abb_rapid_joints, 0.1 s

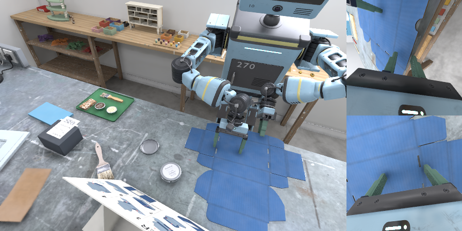R joints 101 21 -89 91 61 -81 72, 569 -67 18, 34 0 -94, -1 -100 0, 100. L joints 119 17 -125 131 34 -87 39, 429 78 11, 72 1 -70, -70 0 -72, 36. Torso joints 450. Base. Camera 1145 -149 698, -70 -21 -69, -30 95 2
T_ROB_R: MoveAbsJ [101.3,21.3,-88.9,91.2,61.5,-81.1,72.3], vmax, fine, tool0;
T_ROB_R: g_MoveTo 100.0;
T_ROB_L: MoveAbsJ [119.4,16.6,-125.2,131.4,33.5,-86.8,39.0], vmax, fine, tool0;
T_ROB_L: g_MoveTo 35.8;
Set_torso [449.8];
Set_base [0.0,0.0,0.0];

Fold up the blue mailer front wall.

T_ROB_R: MoveAbsJ [100.3,21.0,-89.4,90.2,60.9,-80.1,72.0], vmax, fine, tool0;
T_ROB_L: MoveAbsJ [121.1,17.5,-123.8,131.1,35.4,-85.8,37.2], vmax, fine, tool0;
T_ROB_L: g_MoveTo 29.9;
Set_base [0.1,-0.1,0.0];
